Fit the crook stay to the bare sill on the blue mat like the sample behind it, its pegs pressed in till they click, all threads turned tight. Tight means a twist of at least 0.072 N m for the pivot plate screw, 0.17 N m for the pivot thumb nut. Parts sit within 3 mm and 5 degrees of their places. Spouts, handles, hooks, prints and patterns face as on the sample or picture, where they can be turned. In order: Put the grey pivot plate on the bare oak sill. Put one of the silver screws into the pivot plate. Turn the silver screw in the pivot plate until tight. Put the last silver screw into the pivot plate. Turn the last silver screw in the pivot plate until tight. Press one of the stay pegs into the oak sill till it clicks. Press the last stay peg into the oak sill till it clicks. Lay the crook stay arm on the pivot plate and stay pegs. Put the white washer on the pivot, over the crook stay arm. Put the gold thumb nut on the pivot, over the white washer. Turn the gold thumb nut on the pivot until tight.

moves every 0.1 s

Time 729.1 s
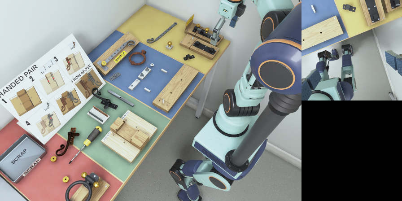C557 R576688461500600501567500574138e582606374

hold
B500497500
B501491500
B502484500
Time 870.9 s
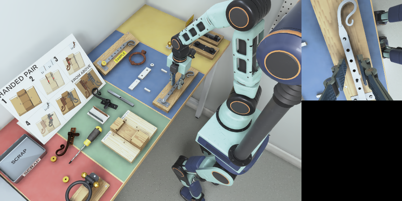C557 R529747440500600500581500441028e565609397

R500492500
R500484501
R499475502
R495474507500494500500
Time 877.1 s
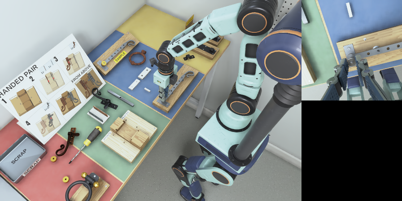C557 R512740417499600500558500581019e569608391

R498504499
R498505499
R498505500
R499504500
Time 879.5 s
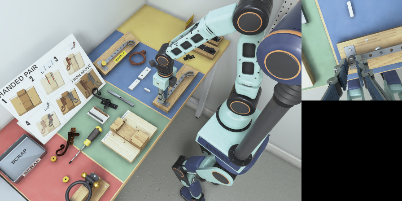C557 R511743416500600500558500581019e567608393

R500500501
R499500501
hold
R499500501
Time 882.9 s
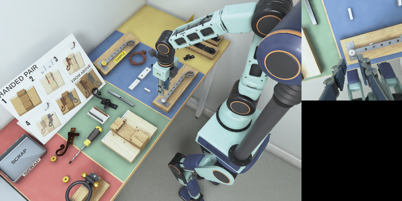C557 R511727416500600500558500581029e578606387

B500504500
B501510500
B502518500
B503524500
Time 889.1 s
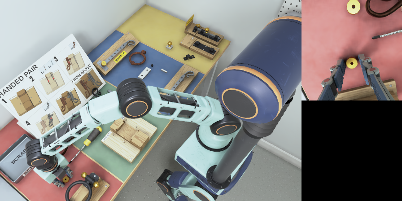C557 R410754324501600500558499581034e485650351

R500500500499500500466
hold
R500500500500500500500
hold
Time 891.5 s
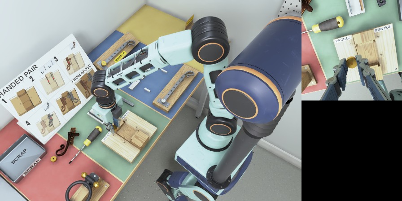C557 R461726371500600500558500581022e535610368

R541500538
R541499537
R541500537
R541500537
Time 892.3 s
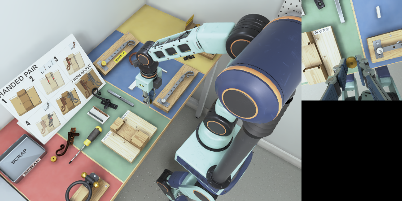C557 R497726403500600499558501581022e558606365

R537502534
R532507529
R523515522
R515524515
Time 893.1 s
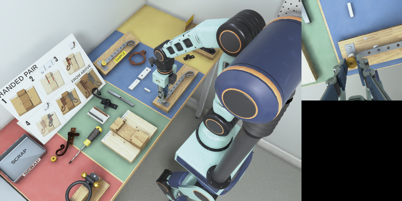C557 R512738416501600500558500581022e554607370

hold
hold
hold
R500504500
R500507500
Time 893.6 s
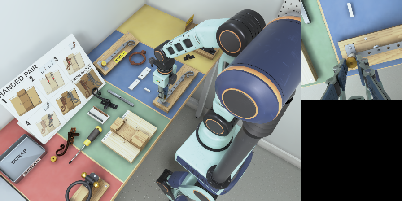C557 R512739416501600500558500581022e553607371

R500509500
R501509500
R500508500500500501500
R500507500500500501500
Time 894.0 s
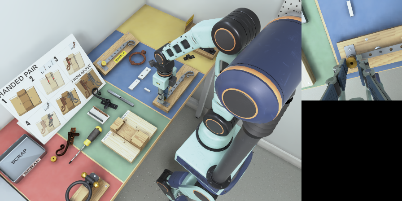C557 R512743416500600500558500581022e551607373

R500505500
hold
hold
R499502500500508500500
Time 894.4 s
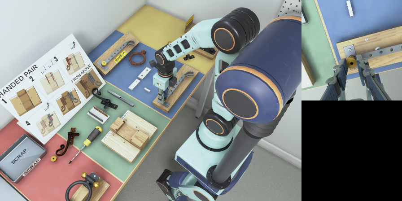C557 R512743417500600500558500581022e551607373

R499500500500519500500
R499500500500533500500
R499500500500545499500
R499500500500551499500
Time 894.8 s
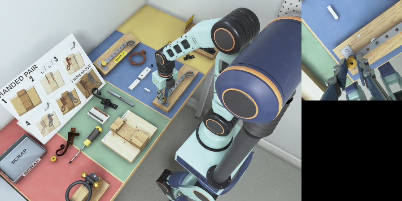C557 R512743417500600500588500548022e551607373

R499500500500552500500
R499500500501553500500
R499500500501552499500
R499500500500552500500
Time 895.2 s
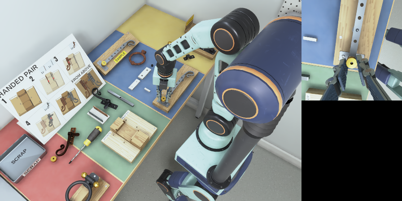C557 R512743417500600500596500472022e550607373

R499500500500552500500
R499500500500552500500
R499500500500552500500
R499500500500551500500
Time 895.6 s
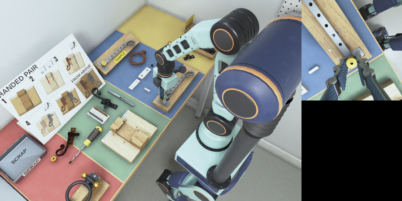C557 R512743417500600500549500413022e550607373

R499500500500549500500
R499500500500538500500
R499500500500525500500
R499500500500513500500
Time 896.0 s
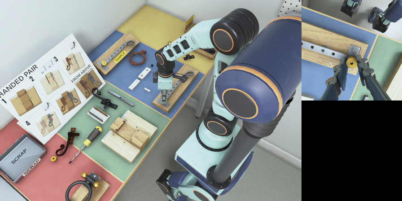C557 R512743417500600500494500400022e550607372

hold
hold
R499500500500500500510
R499500500500500500509
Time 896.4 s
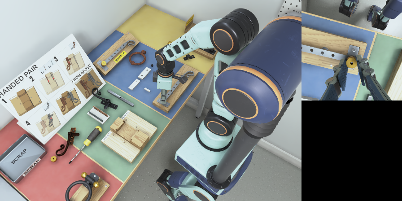C557 R512743417500600500490500401022e550607372

hold
hold
R501500500500498500500
R501500500500490500500
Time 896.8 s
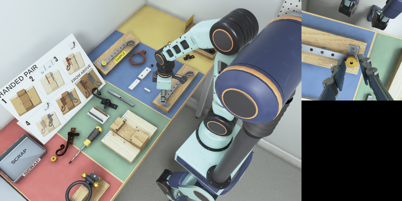C557 R512743417500600500491500400031e550607372

R500500500500480500500
R500500500500464500500
R500500500500450500500
R500500500500444500500
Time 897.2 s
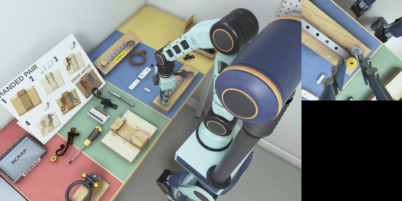C557 R512743416500600500541500409031e550607373

R500500500500444500500
R500500500499443500500
R500500500499443500500
R500500500500443500500
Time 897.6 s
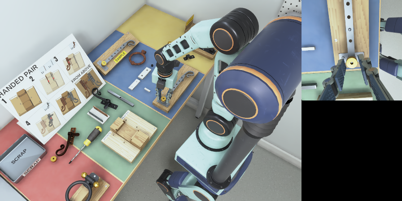C557 R512743416500600500595500469031e550607373

R500500500500443501500
R500500500500443501500
R500500500500444500500
R500500500500443500500
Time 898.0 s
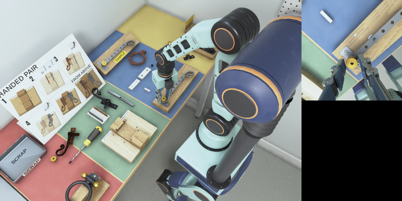C557 R512743416500600500586500551031e551607373

R500500500500443500500
R500501500500443500500
R500500500500442500500
R500500500500443500500
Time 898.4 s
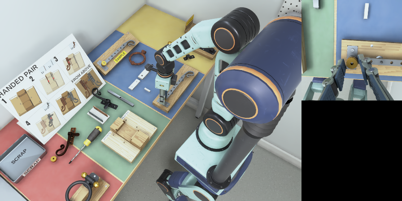C557 R512743416500600500518500598031e551607373

R500500500500443500500
R500500500499444500500
R500500500499444500500
R500500500500442500500
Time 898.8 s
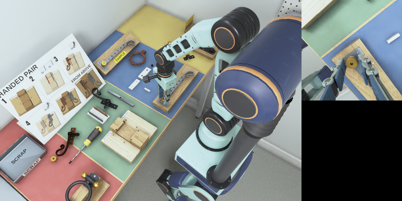C557 R512743416500600500438500578031e551607374

R500500500500443500500
R500500500500444500500
R500500500500443501500
R500500500500443501500
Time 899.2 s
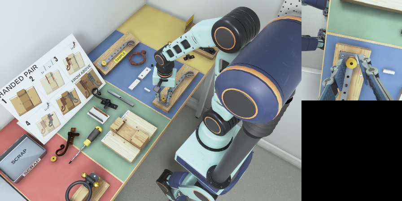C557 R512743416500600500400500505031e552607374

R500500500500447500500
R500500500500465500500
R500500500500483500500
R501500500500492500500
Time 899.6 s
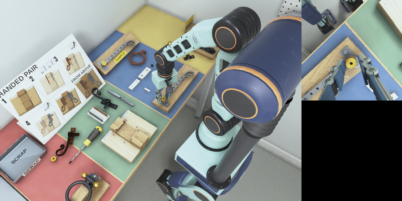C557 R512743416500600500412500452031e552607374

R500500500500494500500
R500500500500494500500
R500500500500494500500
R500500500500494500500
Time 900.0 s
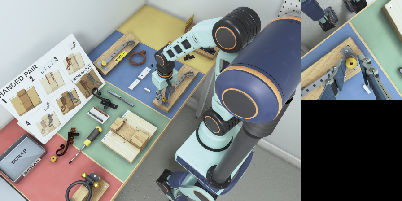C557 R512743416500600500417500444031e552607374

R500500500500495500500
R500501500500495500500e504500505
R500501500500494500500e507500508
R501500500499494500500
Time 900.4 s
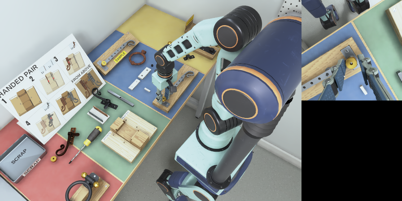C557 R512744416500600500422500437031e553607376

R500500500499494500500e508501508
R499500500500493500500e510501509
R500500501500494500500e510501509
R500500500500494500500e508500508
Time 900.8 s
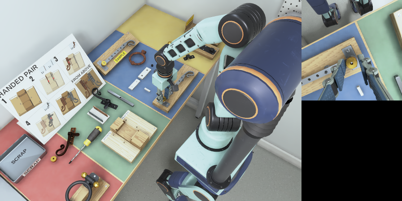C557 R512743416500600500428500430031e557608379

R499500500500494500500e508500508
R500500500500494500500e508501508
R500500500500494501500e508501507
R500500500500489500500e514503514
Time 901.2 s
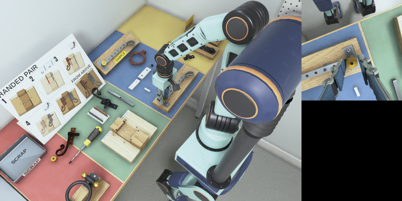C557 R512743416500600500435500424031e560608383

R500500499499479500500
R501500500499471500500
R500500501500469500500e544525552
R499500501500471501500e544532555
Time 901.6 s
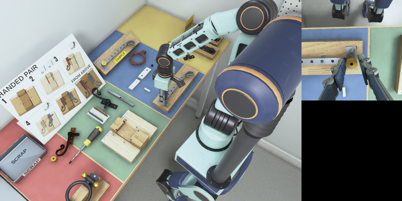C557 R512743416500600500468500405031e575615399

R499500501500476501469e537535549
R500500500500486500500e521524531
hold
hold
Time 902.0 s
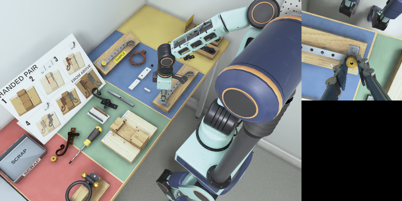C557 R512743416500600500490500400022e585624413

hold
R500500500500500500500
R500500500500501500500
R500500500500508500500e503505505
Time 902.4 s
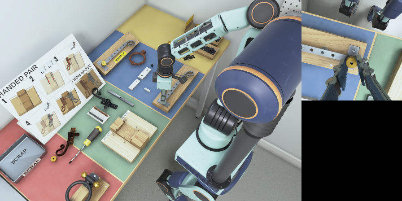C557 R512743416500600500489500401022e585624412

R500500500500519500500e506510510
R500500500500535500500e501502502
R500500500501548500500
R500501500501555499500
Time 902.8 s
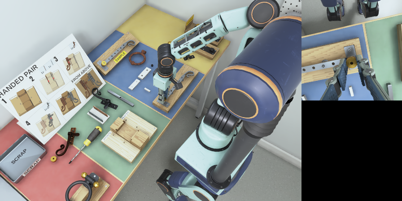C557 R512743416500600500437500423022e584624412

R500501500500557499500
R500501500501557500500
R500501499501557499500e471477463
R500501499501557499500
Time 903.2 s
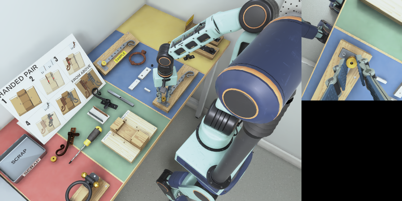C557 R512743417500600500400500497022e574614398

R500501499501556499500
R500501499501556499500
R500501499500556499500
R500501499500556499500
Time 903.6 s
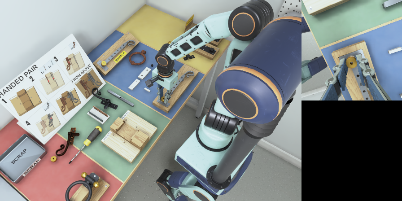C557 R512743417500600500431500573022e564609387

R500501499500557499500
R499501499500557499500
R499501500500557499500
R499501500500557499500
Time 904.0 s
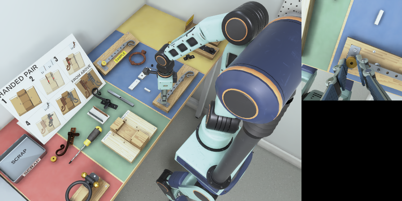C557 R512743416500600500510500599022e559608382

R499501500501557500500
R499501500501556500500
R499501500500556500500
R499501500500557500500
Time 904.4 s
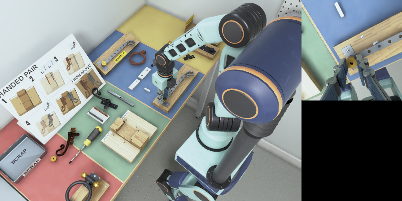C557 R512743416500600500581500559022e557608379

R499501500501557499500
R499501500500557499500
R500501500500557500500
R500501500501558500500
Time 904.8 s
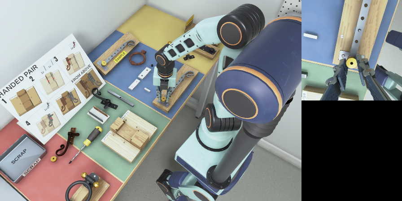C557 R512743416500600500597500477022e555607378

R500501500501557499500
R500501500500556499500
R500501500500556500500e501500502
R500501500500556500500
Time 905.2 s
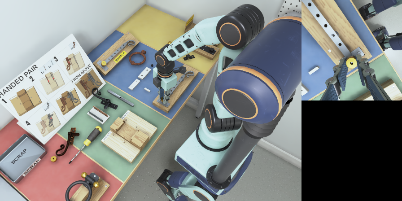C557 R512743416500600500548500412022e555607377

R500501500500555500500
R500501500500544499500
R500501500500530500500
R500501500500515500500
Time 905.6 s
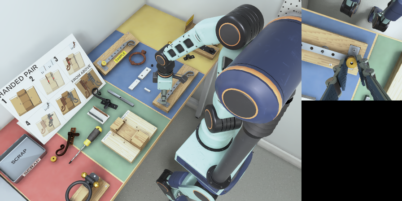C557 R512744417499600500492500400022e554607377

R500500500500505500500
hold
hold
R500500500500500500510
R500500500500500500509
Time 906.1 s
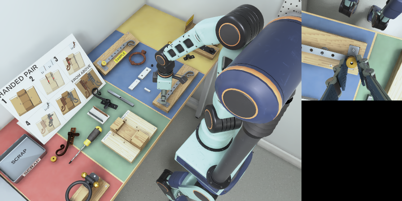C557 R512744417499600500490500400022e554607377

hold
hold
R500501500500496500500
R500501500500487500500
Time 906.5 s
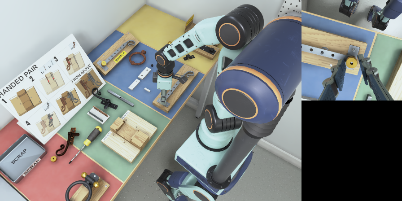C557 R512744417500600500493500400031e554607377

R500500500500474500500
R500500500500458500500
R500500500500447500500
R500500500500444500500
